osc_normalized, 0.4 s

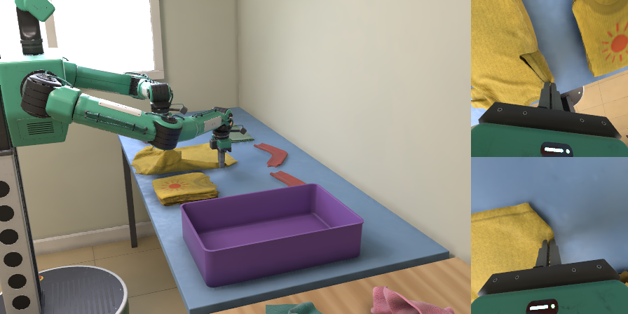R 713 -69 15, -1 6 -100, 5 -100 -6, 3. L 476 -71 128, -1 0 -100, -56 -83 0, 1. Base. Camera 166 -1900 740, 30 89 -34, 95 -32 -2

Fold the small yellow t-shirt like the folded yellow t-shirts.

[-0.009, 0.072, 0.166, -0.115, -0.006, 0.011, 0.90, -0.006, 0.133, 0.024, -0.040, -0.019, 0.064, 1.00, 0.000, 0.000, 0.000]
